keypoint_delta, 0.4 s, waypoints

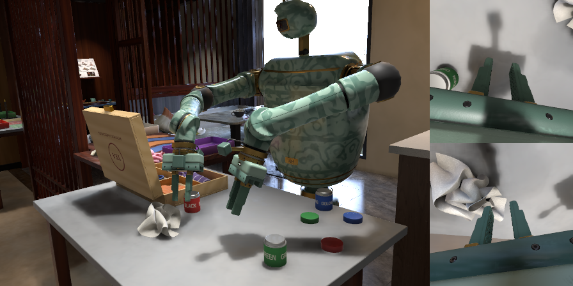R -111 353 955, -8 92 -37, 97 -2 -25, 26. L 31 337 823, -37 92 -12, -29 1 96, 27. Base. Camera 437, -1 21 98, 100 5 0

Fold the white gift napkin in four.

R510529490499493481500493485 L500500500 B500500500
